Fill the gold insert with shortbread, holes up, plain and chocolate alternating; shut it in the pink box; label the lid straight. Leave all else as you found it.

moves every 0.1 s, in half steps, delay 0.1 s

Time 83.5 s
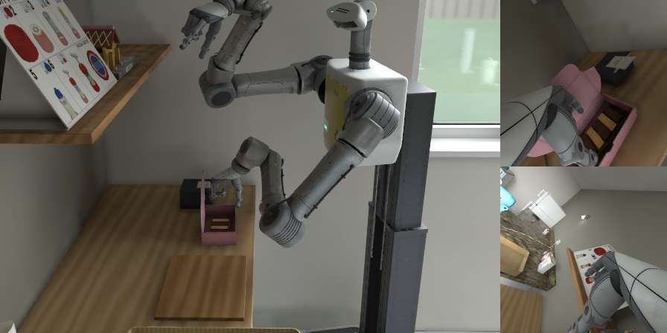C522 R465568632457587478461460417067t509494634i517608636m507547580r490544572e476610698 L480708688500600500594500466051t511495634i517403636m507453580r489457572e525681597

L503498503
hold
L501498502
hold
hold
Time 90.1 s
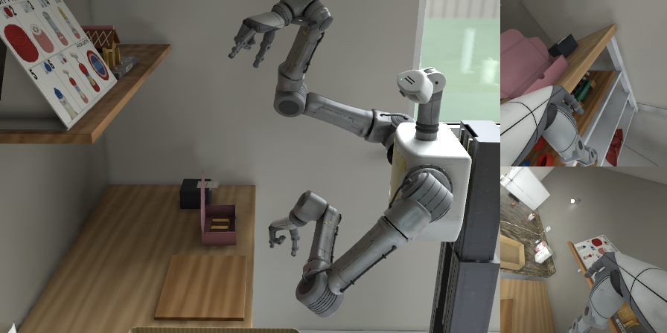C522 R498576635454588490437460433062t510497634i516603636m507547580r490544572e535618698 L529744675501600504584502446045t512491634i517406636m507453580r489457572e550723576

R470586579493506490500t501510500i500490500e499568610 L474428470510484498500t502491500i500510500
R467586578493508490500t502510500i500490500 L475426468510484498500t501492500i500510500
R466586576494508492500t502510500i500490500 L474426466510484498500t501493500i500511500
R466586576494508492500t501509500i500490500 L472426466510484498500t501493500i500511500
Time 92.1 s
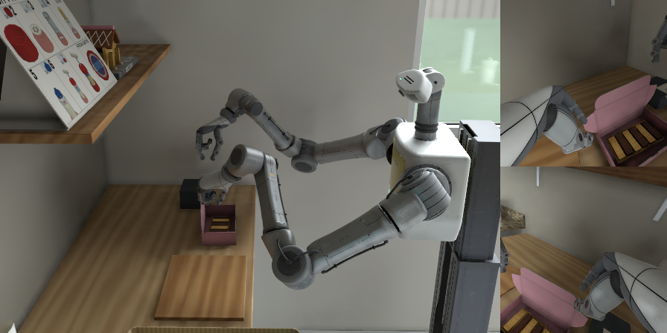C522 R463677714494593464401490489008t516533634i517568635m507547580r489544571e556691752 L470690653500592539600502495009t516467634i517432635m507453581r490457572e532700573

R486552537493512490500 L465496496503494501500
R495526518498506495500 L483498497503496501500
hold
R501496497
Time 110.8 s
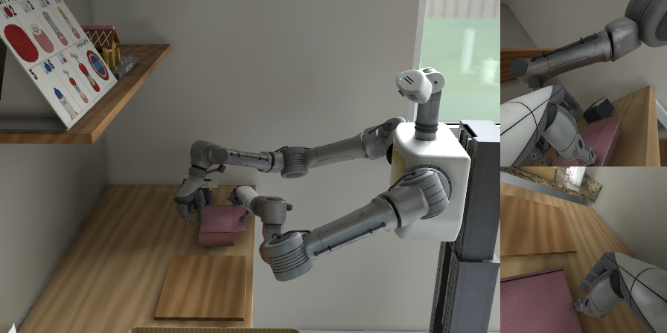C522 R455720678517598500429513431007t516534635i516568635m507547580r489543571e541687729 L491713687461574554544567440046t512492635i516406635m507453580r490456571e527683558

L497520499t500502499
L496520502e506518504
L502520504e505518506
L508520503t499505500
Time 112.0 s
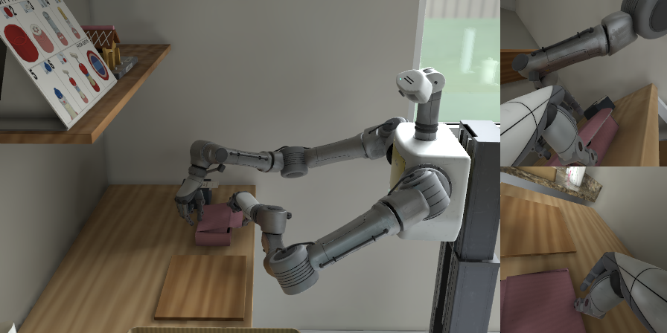C522 R455719678518598500429513431007t516534635i516568635m507547580r489543571e541687728 L489716687457571556543571444048t511494634i516406635m507453580r490456571e531692558

L476476506486500489500t500498500
L474480510475500483500
L474490510471500478500
Rt500500501 L475496509471500478500t500498500
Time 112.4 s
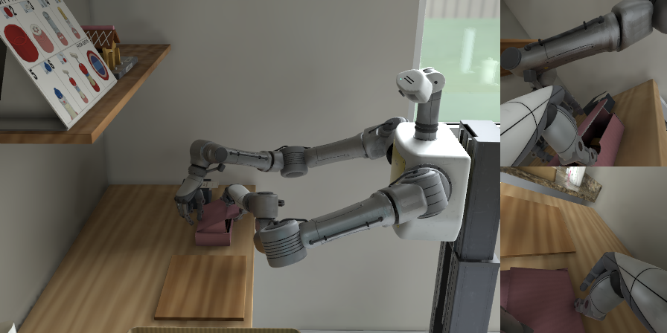C522 R454719678518598500429513431007t516534633i516568635m507547580r489543571e541687728 L484713688465581547549558435046t512492634i516406635m507453580r490456571e524675561

L479500507474500481500
L481502506475500483500t500498501
Rt499497501 L485510506477500482500i501502500
L488512508477500482500
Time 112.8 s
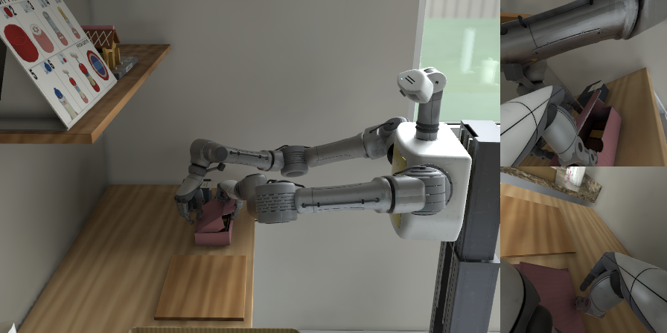C522 R454718678517599500429512431003t517538633i516568635m507547580r489543571e541686728 L481713689477592531556538427051t511496633i515404635m507453580r490456571e519652570

Rt499493502 L492514508479502483500t501489501i501508501m500500499r500500499
Rt498491502 L495512509481502487500t502481500i501515501m500500497r500500497
Rt498490502 L500510504484502488500t501478498i501519499m500500496e508438558
Rt498490502 L506508504486502489500t500488499i501510499r500500497
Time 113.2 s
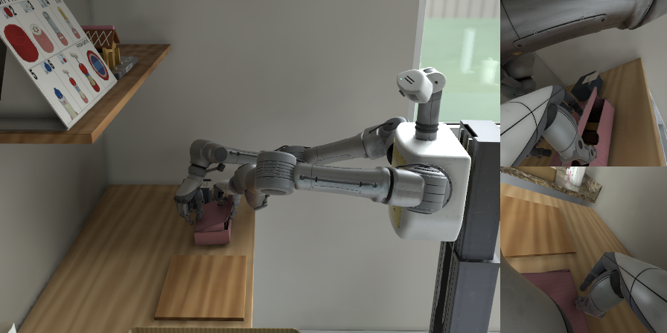C522 R454719678518598500429513431004t516537634i516568635m507547580r489543571e541687728 L480715690486598517560522423035t513485634i516413636m507453578r490456569e519637581

L512508501490502491500t500492499i501511498m500500497r500500497
L518510501490500493500t500497500i501507499m500500497r500500497
R496500500 L522514501t500498500i501506500m500500497r500500497
R489498500 L522518499495498498500t499501500i500503500m500500497r500499497
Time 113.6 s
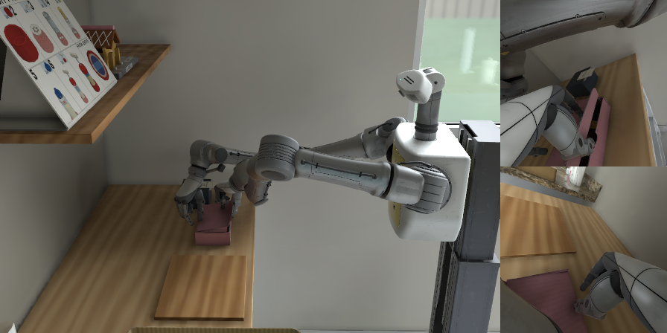C522 R454719678518598500429513431009t515532635i516568635m507547580r489543571e541687728 L482717690491599511561514422024t514476633i516419635m507453574r490456565e521629588

R482492499t500500501 L519520498t499503500i500501500m500499498r500499499
R481488497t501504499 L514518498i501500500m500500501r500499501
R488490497t501505499 L508512499t499502500m500500503r500500503
Lm500500503r500501503
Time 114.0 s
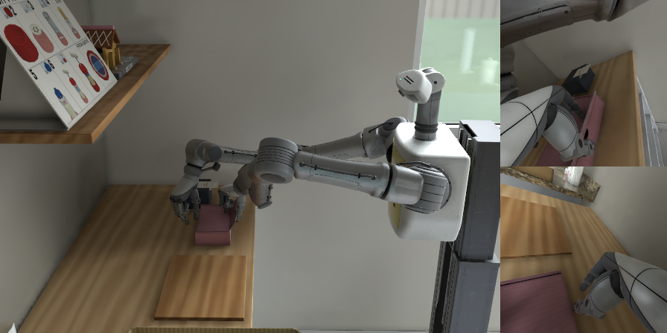C522 R450718678518598500429513431010t515531635i516568635m507547580r489543571e539684725 L485720690491599510562513422028t514479633i516417635m507453573r490455564e520631588

Lt500502500i501501500m500500503r500501503
hold
Lm500500502r500500502
Lt500501501i501500501
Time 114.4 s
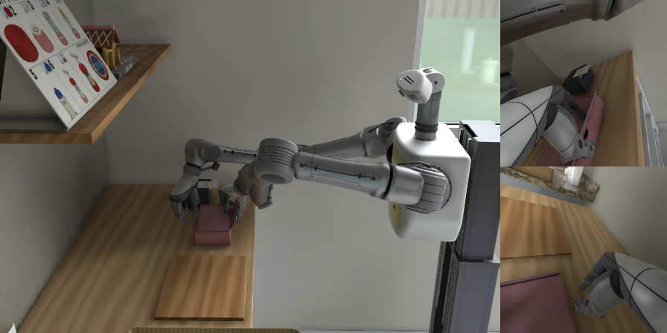C522 R450718678518598500429512431008t516533635i516568635m507547580r489543571e539683725 L485720690491599510562513422029t514481633i516417635m507453576r490456568e520631588

Lm500500501
R504498505498494496500 Lm500500501
R505500511496484491500 Lr500500501
R507500516494476485500 Lm500500501
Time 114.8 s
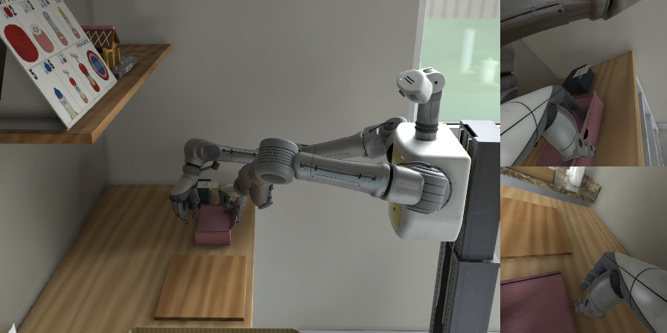C522 R451718679520598500432513428008t516533635i516568635m507547580r489543571e538683725 L486720690491599510562513422031t513482634i516417635m507453578r490456569e520631588

R508498518491470480500
R509498516492474482500 L502504499t500501500i501499500
R510502509494482487500 L502502499t499505500i500494500m500500501r500500501
R511506506499490492500 L503498501t498510500i500489500m500500502
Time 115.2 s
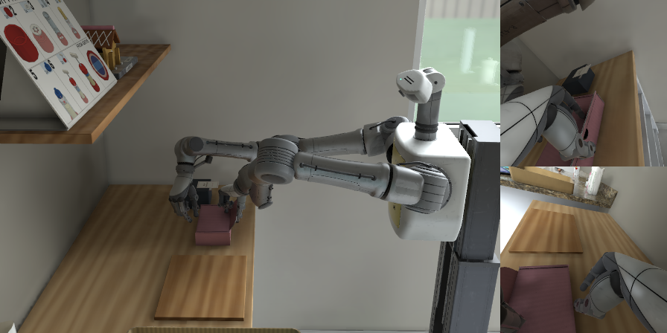C522 R452718682532595499449516416008t516533635i516568635m507547580r489543571e533672717 L485720690491599510562513422031t513482634i516417635m507453578r490456570e520631588

R510508502 L504490500t498511499i500488500r500500501
R511508500 L506480499502502499500i501492500
R511502500501500502500 L510472498505504502500
L513464499510506509500t500501500i500499500
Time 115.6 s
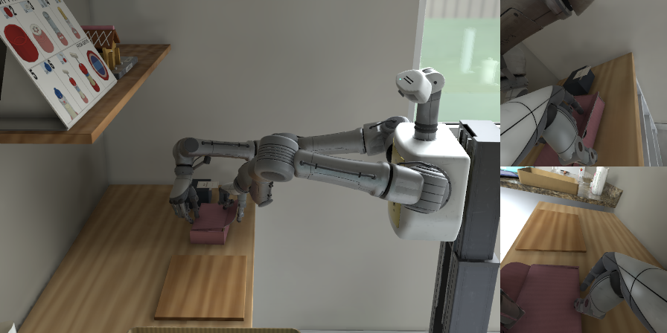C522 R453720683534594499452517414007t516534634i516568635m507547580r489543571e532669713 L486718690492599511561514422049t511493634i516404635m507453580r490456571e521629588

L514452496517506514500i500501500e495524450
L513438494525506517500
L508428492534504522500
L502428490535502524500
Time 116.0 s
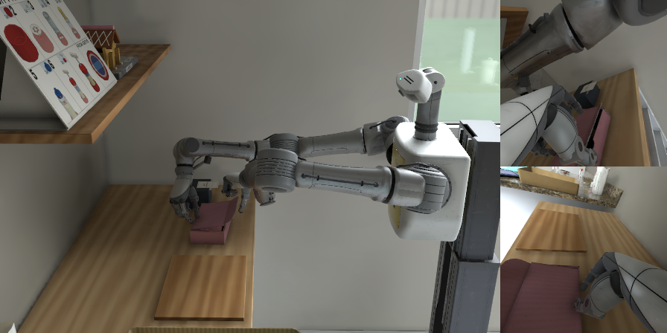C522 R453720683534594500452517414007t516534634i516568635m507547580r489543571e532669713 L488706690481595526555532423049t511494634i516404635m507453580r490456571e520633577

L500438491531500521500
L502458495522500514500e503552462
L501482497510500507500e502524484
Le500512496
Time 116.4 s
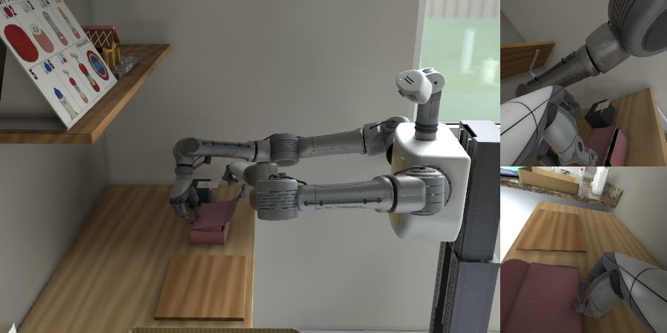C522 R453720683534594500452517414007t516534634i516568635m507547580r489543571e532670713 L488694689470585543549552430049t511494634i516404635m507453580r490456571e520646564

Re498492490
hold
R508504499 L502498499
hold
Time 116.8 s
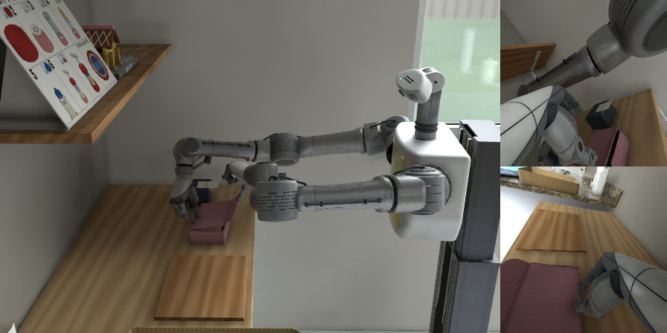C522 R453720683534594500452517414007t516534634i516568635m507547580r489543571e532669713 L488694689469585543549553431049t511494634i516404635m507453580r490456571e520647564

hold
R504496505501504506500 L487500501500506500500
R502488510501508513500 L473504503500512500500
R499488512499506513500 L468510506501512502500
R495492504499502513500 L473514503503508501500
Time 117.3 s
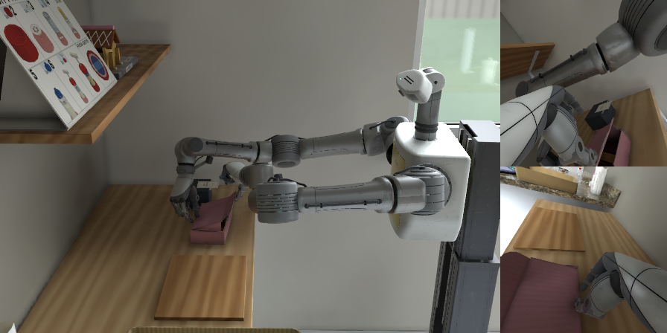C522 R452719684530595500449516416007t516534634i516568635m507547580r489543571e534673719 L485695690471585544546553429049t511494634i516404635m507453580r490456571e520648564

R497498499500500511500 L480522500503504501500
R501506497501500506500 L491528500503502501500
R502512499 L503532501505500502500
R504514500t500501500 L511536500506500504500e506562495
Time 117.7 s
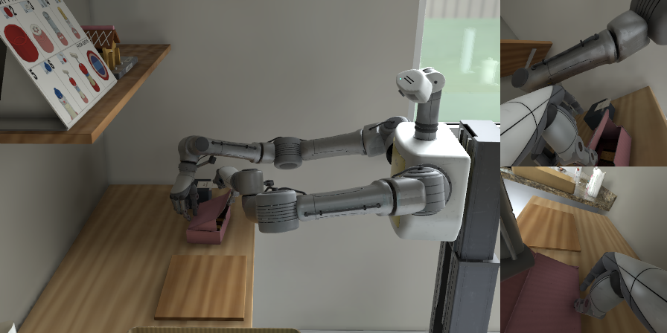C522 R451718685523597500447512416008t516533635i516568635m507547580r489543571e536676722 L480700691473584547543554427049t511494634i516404635m507453580r490456571e520656564

R504514500 L514540498506500504500
L514536498506500504500
L516534497506500504500
L516528497509500505500
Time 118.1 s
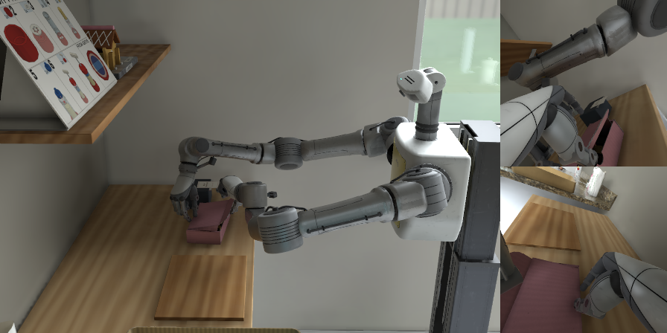C522 R451719685523597500447512416007t516534634i516568635m507547580r489543571e536676722 L483708690470581550541558430049t511494634i516404635m507453580r490456571e522669562

L516526497511500506500
L514526496511500506500
L505526496509500505500
R504508500t500501499 L497522497506500504500
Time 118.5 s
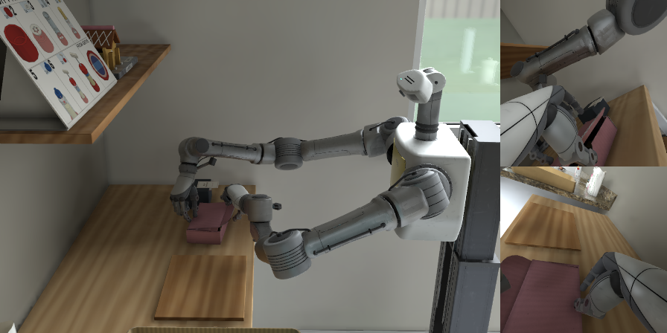C522 R451719685523597500447512416007t516534634i516568635m507547580r489543571e536677722 L486714690467576556539565434049t511494634i516404635m507453580r490456571e527685560

L489518500
L487512501
R504506498i500499500
Rt500506499i501493498m500500499r500500499
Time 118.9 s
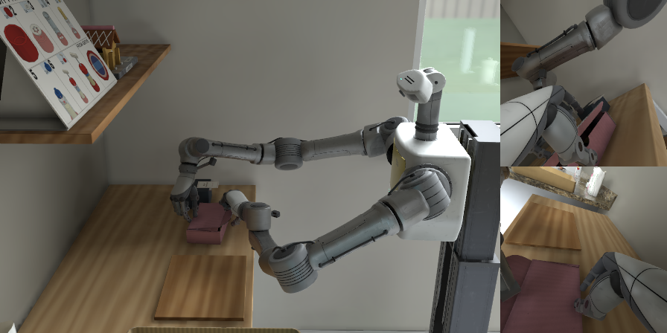C522 R451720685523597500447512416007t516534634i516568635m507547580r489543571e536677722 L483718690466574558538567436049t511494634i516404635m507453580r490456571e530693560

Rt501513497i502487496m500500496r500500497
Rt502518495i503483494 L500498500
Rt501514495m500500497r500500497
Rt500504499i501496499m500500497r500500497
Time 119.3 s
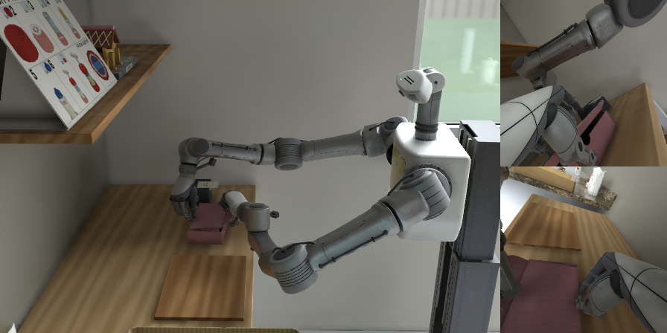C522 R451720685523597500447512416000t518543631i518557632m507547577r489543568e536677722 L483718690466574558538567436049t511494634i516404635m507453580r490456571e530693560

Rt499500500i500500501m500500497r500500497
Rt499498501i500503501m500500497r500500497
R506502499t499496501i499504501m500500497r500501497
Rt499495502i499505502m500500497
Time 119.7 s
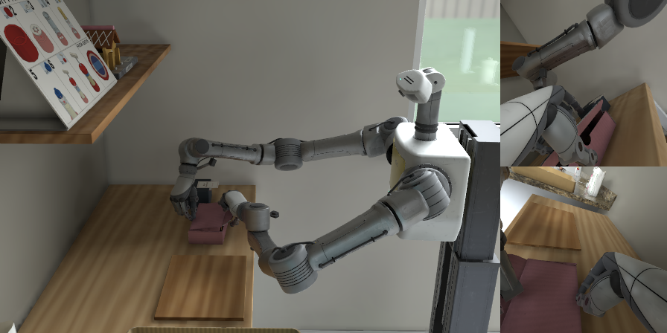C522 R451720685522597500447512416000t518544631i518557633m507547573r489543565e536677722 L483718690466574558538567436049t511494634i516404635m507453580r490456571e530693560

Rt499494502i499506502m499500500r500501500 L504496498497500499500
Rt499494502m499500502r500500502 L508490488490492493500
Rt499494502i499506502m500500504r500500504 L514482476483484486500e462390493
Ri499506502 L520478465474478481500e458356499
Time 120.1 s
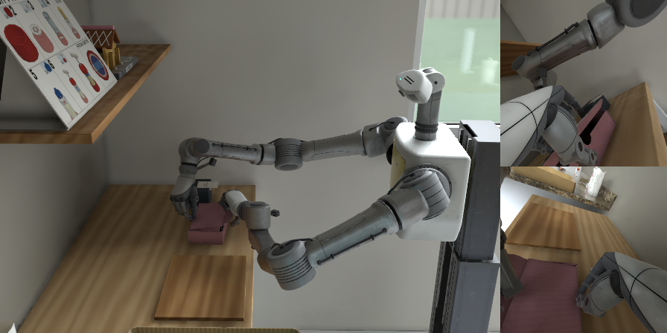C522 R451720685522597500447512416000t517542632i518559633m507548572r489545564e536677723 L484717689466577555541564435049t511494634i516404635m507453580r490456571e528688560

Rm500500503r500500503 L521480458468474477500e465348509
Rt499493502i499505501m500500502r500499505 L523490457467472475500e476364519
Rt498492502m500500502 L521498462472472475500e485396526
Rt498490502m500500502 L519512474479480483500e491442524
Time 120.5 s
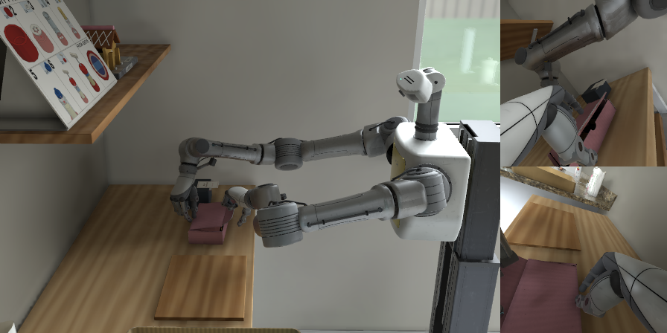C522 R451720684522597500447512416000t517540633i517565635m507547576r489544569e536677722 L488714679472590532561543434049t511494634i516404635m507453580r490456571e521659560

Rt498490502m500500502 L516522486487490490500
Rt498489502m500500502 L514526496493496494500
Rt498489502m500500502 L513526501494500496500
Rt498490502 L513526501
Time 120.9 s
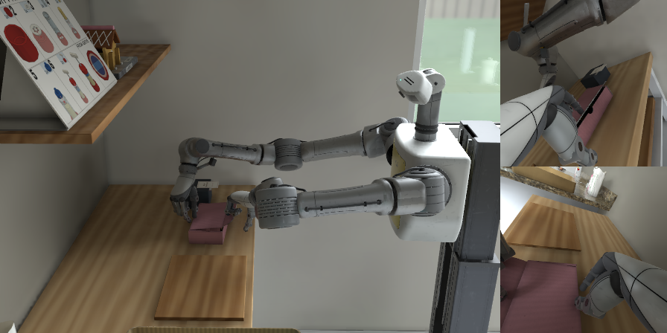C522 R451720684522597500447512416004t516537633i517567636m507547579r489543571e536677722 L491719675478595520571530437049t511494634i516404635m507453580r490456571e520652563

L512522501497500497500
L504520500496500495500i500503500
L501520502495500494500
Li501505501
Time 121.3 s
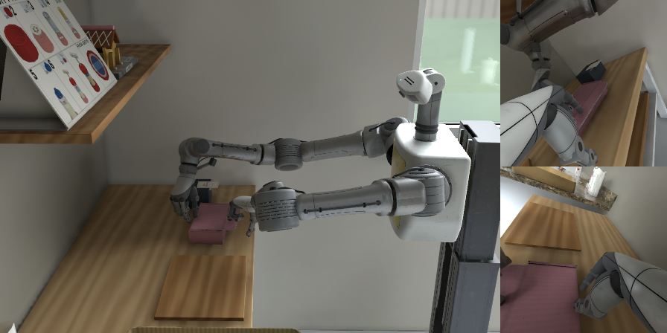C522 R451720684522598500447512416008t516533634i517568636m507547580r489543571e536677723 L493723675480596518572527436051t511494634i516401635m507453580r490456571e520654565

L500512500i501506501
Rt499496501
Li502507501
Li502508501
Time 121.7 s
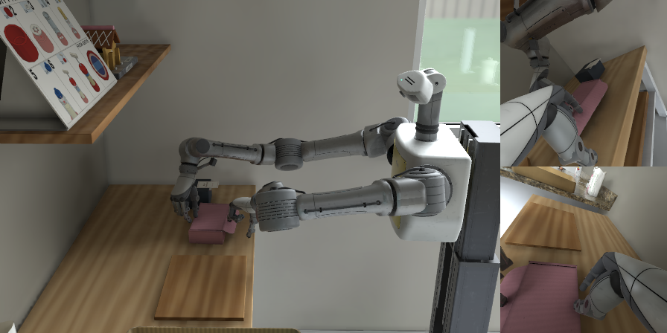C522 R451720684522598500447512416009t515532635i517568636m507547580r489543571e536677722 L493724675480596517572526436051t511494634i515401635m507453580r490456571e520655565

Rt500497501 Li502509501
hold
Li501508501
Rt500497501
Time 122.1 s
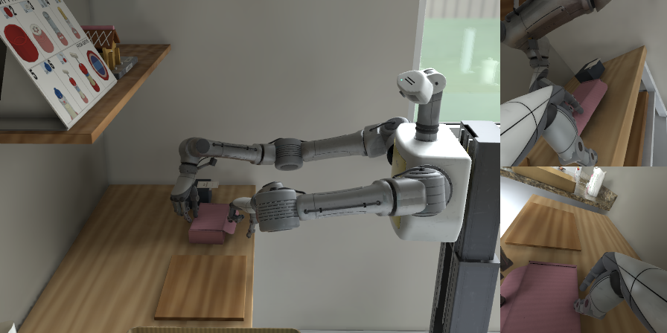C522 R451720684522597500447512416009t516532635i517568636m507547580r489543571e536677722 L493724675480596517572526436049t511494634i517404635m507453580r490456571e520655565

hold
Rt500498500
hold
Li499503500
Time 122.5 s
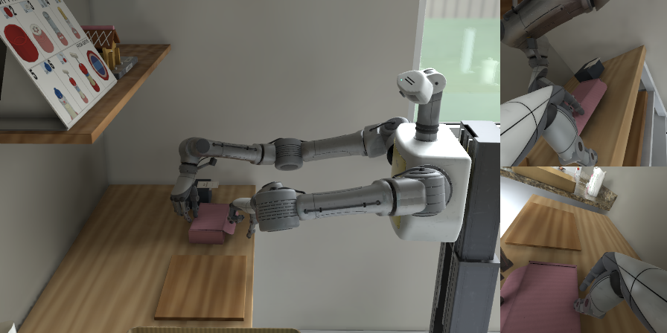C522 R451720684522597500447512416008t516533635i517568636m507547580r489543571e536677722 L493725675481597517572526435048t511494634i517407636m507453580r490456571e520655565

Li499502500
R503504501t500499501 Li499501500
R503500501 Li499501500
R500498500499500503500t500499500 Li499500500
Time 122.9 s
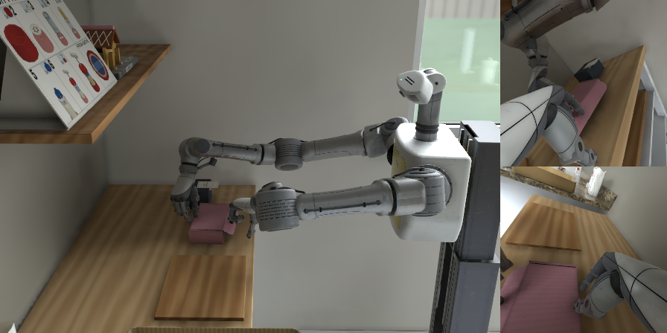C522 R451720684522597500447512416008t516533635i517568636m507547580r489543571e536677722 L493725675481597517572525435048t511494634i517407636m507453580r490456571e520655565

R497498497498500505500
R496496495499500507500 Li499499500
R495498498t500501500
R496502500t501502500 L498504501499500498500i499499499
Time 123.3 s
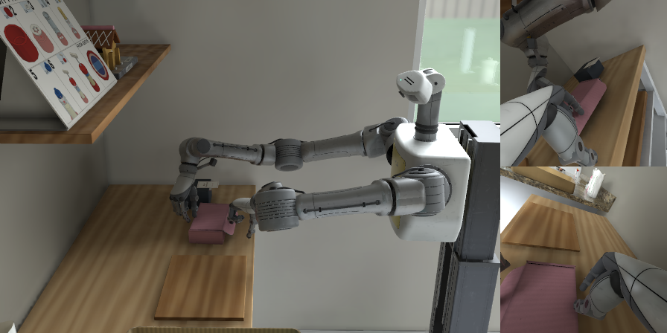C522 R450719684519598499447510416009t515532635i517568636m507547580r489543571e536678723 L493725675481597517572525435048t511494634i516407636m507453580r490456571e520655565

R499504498 L496506506498502496500
R504506498 L492506508499504498500i499499500
L490502507501502502500i500498500e500502504
Rt501503499 L488496503504500505500i501496500e501508497
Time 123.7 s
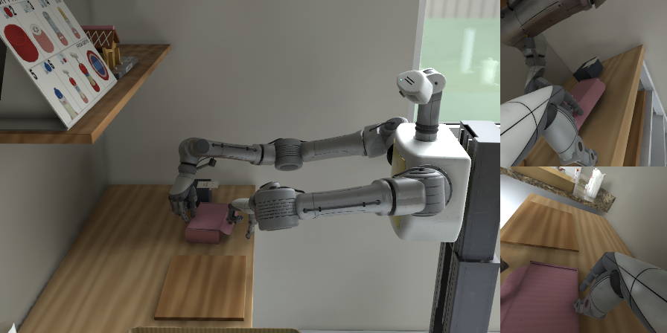C522 R449719684519598500447510416009t515532635i517568636m507547580r489543571e536677722 L492726676482597517571524434047t511494634i515408635m507453580r490456571e520655566

R505506498 L487492501508500508500i501494500e502514495
L488488499508500508500i500493500e503516488
R505506498 L491486500508500508500
L496490500505500506500i500495500
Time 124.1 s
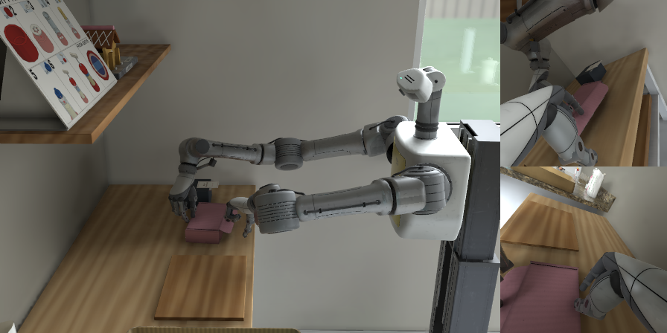C522 R449720684518598500447510416007t516534634i517568636m507547580r489543571e536677722 L490724677478595521570531435048t511494634i516405635m507453580r490456571e520656565

L497492499i500499500
Rt500502500 Li500502500
Li500503500
hold
hold
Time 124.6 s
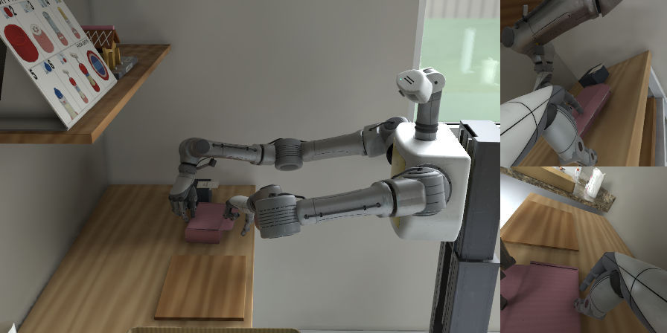C522 R449720684519598500447510416007t516534634i517568636m507547580r489543571e536677722 L489723677475594523569534436049t511494634i516404635m507453580r490456571e520658563

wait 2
L506494499498502496500
Rt500501501 L512490501495506494500
R505502498 L512490501493506494500
R506498499 L510494502493502494500
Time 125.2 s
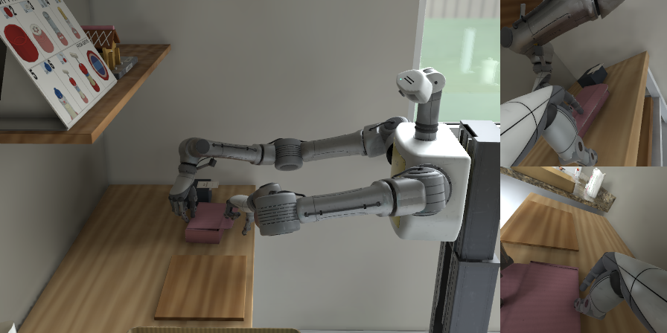C522 R449720684519598500447510416007t516534634i517568636m507547580r489543571e536677722 L490722677478595522568531434049t511494634i516404635m507453580r490456571e520655564

R504494505500506500500t500501500 L507496501
R500490511502512504500 Li500501500
R495490509t500499500
R493494503
